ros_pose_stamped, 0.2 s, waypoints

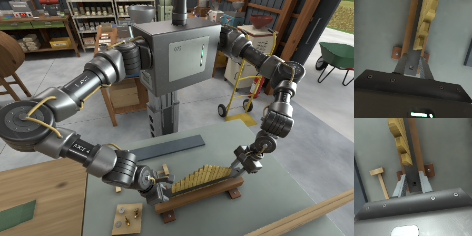R 439 -328 107, 11 38 -92, 96 -29 -1, 32. L 533 -15 108, -12 -37 -92, -96 29 0, 32. Base. Camera 680 -451 769, -60 43 -67, 57 82 3
right_pose: {position: {x: 0.4394, y: -0.3284, z: 0.1073}, orientation: {x: -0.787, y: -0.583, z: -0.161, w: 0.123}}
right_gripper: {position: 0.0318}
left_pose: {position: {x: 0.5333, y: -0.0155, z: 0.1082}, orientation: {x: 0.585, y: -0.787, z: 0.117, w: 0.160}}
left_gripper: {position: 0.0316}
base: {forward: 0.0000, left: 0.0000, turn_left: 0.000}

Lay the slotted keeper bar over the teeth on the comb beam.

right_pose: {position: {x: 0.4388, y: -0.3292, z: 0.1041}, orientation: {x: -0.787, y: -0.582, z: -0.161, w: 0.128}}
right_gripper: {position: 0.0000}
left_pose: {position: {x: 0.5327, y: -0.0161, z: 0.1060}, orientation: {x: 0.582, y: -0.788, z: 0.119, w: 0.160}}
left_gripper: {position: 0.0000}
base: {forward: 0.0001, left: 0.0000, turn_left: 0.000}
